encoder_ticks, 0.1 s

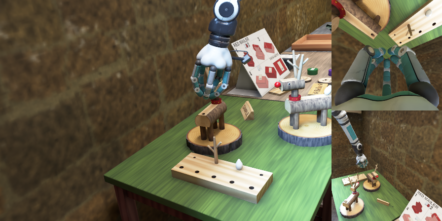R joints -26 31 121 2 10 -59, 523 231 231, 27 14 -95, 8 98 17, 19, tips 0 -17 147, 17 -5 147, 11 14 147, -10 14 147, -16 -5 147. Torso joints 859. Base. Camera 32 999 544, 61 -70 -36, -78 -61 -13
1749,2398,3426,2066,2165,1376,19,0,-17,147,17,-5,147,11,14,147,-10,14,147,-16,-5,147,859,0,0,2048

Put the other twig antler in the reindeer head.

1723,2430,3401,2068,2196,1295,19,0,-17,147,16,-5,147,10,14,147,-10,15,147,-16,-5,147,859,0,0,2048
